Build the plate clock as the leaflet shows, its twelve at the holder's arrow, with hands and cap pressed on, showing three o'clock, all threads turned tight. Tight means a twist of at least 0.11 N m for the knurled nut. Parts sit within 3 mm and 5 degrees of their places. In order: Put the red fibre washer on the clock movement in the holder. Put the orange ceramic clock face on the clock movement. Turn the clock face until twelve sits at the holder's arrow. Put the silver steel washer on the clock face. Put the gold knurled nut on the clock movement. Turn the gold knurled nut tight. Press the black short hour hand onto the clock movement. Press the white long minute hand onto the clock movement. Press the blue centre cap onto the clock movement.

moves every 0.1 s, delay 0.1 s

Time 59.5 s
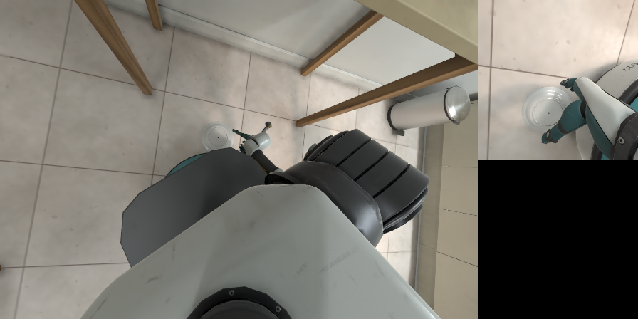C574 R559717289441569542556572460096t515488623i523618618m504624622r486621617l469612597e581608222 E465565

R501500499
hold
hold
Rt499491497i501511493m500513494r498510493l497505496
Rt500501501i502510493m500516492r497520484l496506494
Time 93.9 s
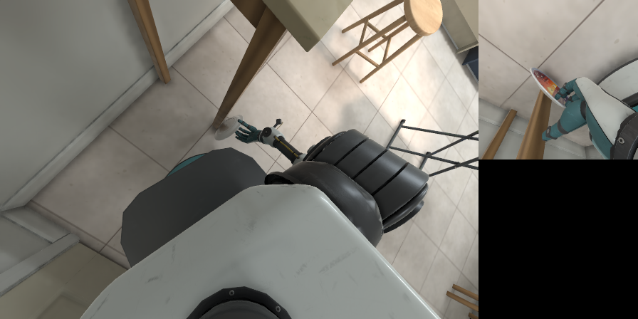C574 R556703301418527550518596478074t515491624i520570625m503591628r488569620l472595607e599600234 E465565

Ri501500500r500506501
Ri501509501
R499500500499500499500i502518502
R498502500499500497500i502522501
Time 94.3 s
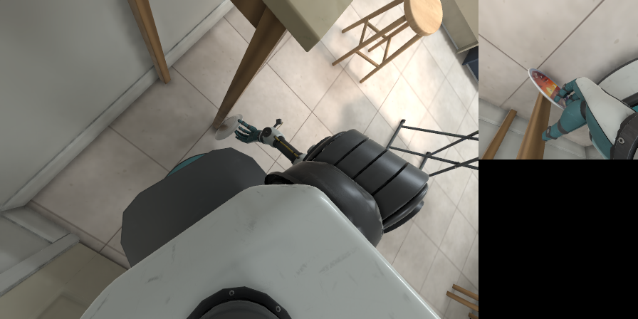C574 R556703301418527550518596477074t515491624i521571625m503591628r488575621l472595607e599600234 E465565

R497504500498499495500i501520500
R497505500497499494500i499501500r500500501
R497507500496499492500i498489500r499501501
R496509499496500491500i499485500
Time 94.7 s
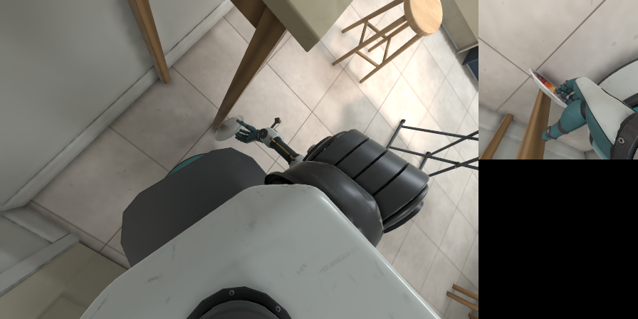C574 R555706300419534548524593474083t515491624i522589626m503591628r488576622l472595607e595602232 E465565

R495510500496500490500i499490500r499499500
R495511500496500489500r500498500
R495510500496499490500i500494499
R495509500496499491500i500494499
